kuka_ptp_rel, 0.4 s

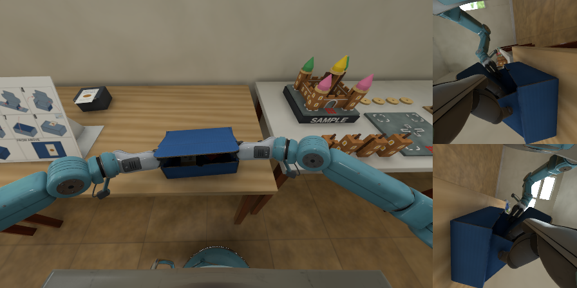R joints 40 50 -50 124 71 -28 -78, 473 -60 913, 76 40 -51, -36 91 18, 0, tips 14 42 122, 21 55 124, 5 57 123. L joints 13 69 -29 134 66 -16 -70, 447 173 911, 83 -22 -52, 15 97 -17, 0, tips 15 -41 123, 21 -55 124, 4 -56 124. Torso joints 253. Base. Head 0 52. Camera 165 0 1301, 62 0 -78, 0 -100 0

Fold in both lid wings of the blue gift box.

R: PTP_REL {A1 3.72, A2 -1.19, A3 1.17, A4 -0.41, A5 1.43, A6 -5.56, A7 6.33}
R: SET_index({index_x 0.3, index_y -1.3, index_z 0.7})
R: SET_middle({middle_x 0.0, middle_y -1.1, middle_z 0.3})
L: PTP_REL {A1 5.26, A2 0.04, A3 0.20, A4 -0.26, A5 5.71, A6 -5.29, A7 3.34}
L: SET_thumb({thumb_x 0.0, thumb_y -1.6, thumb_z -0.6})
L: SET_index({index_x -0.3, index_y 1.4, index_z -1.0})
L: SET_middle({middle_x -0.2, middle_y 2.0, middle_z 0.2})
